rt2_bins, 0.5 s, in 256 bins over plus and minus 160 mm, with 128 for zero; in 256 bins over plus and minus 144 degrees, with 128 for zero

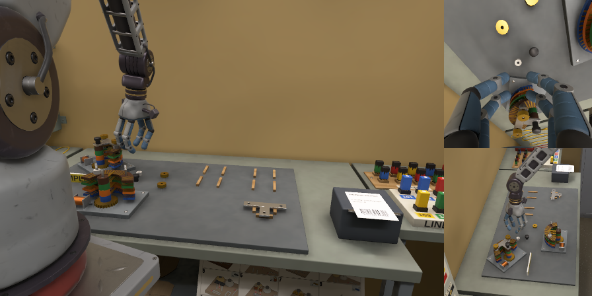R 798 288 107, 1 15 -99, -98 18 1, 27, tips 18 -22 146, 18 22 147, -18 21 146, -18 -21 146. Base. Camera 84 -312 388, 87 38 -31, 40 -92 1

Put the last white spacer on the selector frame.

0 128 128 93 128 128 128 199 128 128 128 128 128 128 128 128 128 128 128 128 128 128 128
